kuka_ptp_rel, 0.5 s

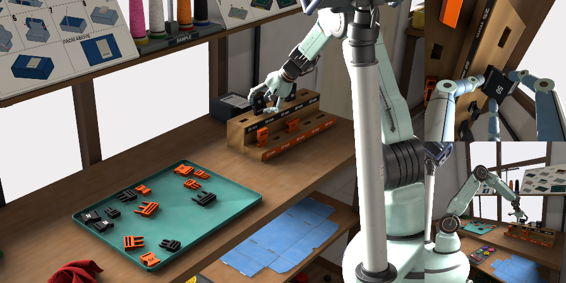R joints 31 20 101 60 29 -72, 553 -237 138, 61 4 -79, 79 -11 60, 55, tips 0 -30 145, 34 15 146, -35 16 146. Torso joints 162. Base. Camera -492 1137 879, 61 -65 -46, -73 -68 -1

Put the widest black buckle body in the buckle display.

PTP_REL {A1 -0.20, A2 0.54, A3 -0.54, A4 -4.46, A5 0.50, A6 3.86}
GRIP(40.3)
